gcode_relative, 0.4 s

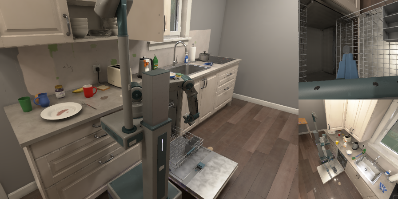R 46 -578 634, 61 -36 -70, -78 -13 -61, 0. Base. Camera -805 620 1508, 69 -60 -40, -66 -75 -1

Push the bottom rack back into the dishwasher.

G91 G1 X-96.6 Y-5.8 Z-7.7 A0.9 B0.3 C-0.7 S0.0
